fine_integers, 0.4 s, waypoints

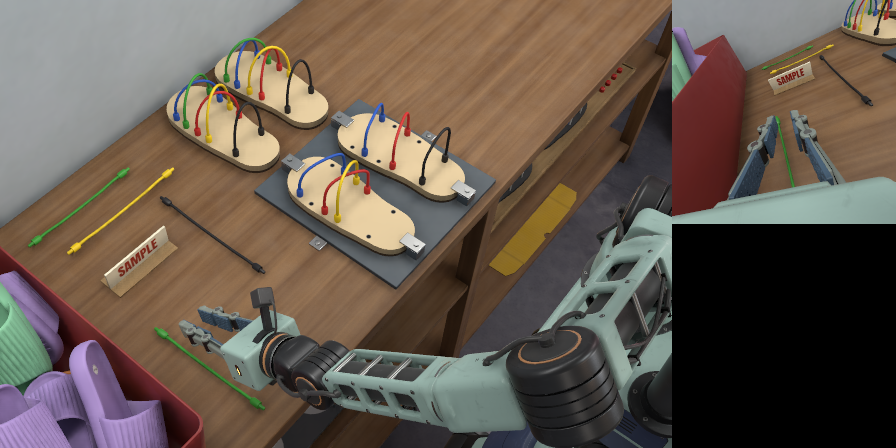R 514 391 76, 87 1 -49, -6 -99 -12, 25. Base. Camera -46 761 1191, 38 -46 -80, -77 -63 0
51380,39130,7581,-26428,1683,-15457,2545,0,0,0

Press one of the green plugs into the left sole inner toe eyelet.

52944,41822,4490,-26637,-515,-16319,2545,-7,-1,0
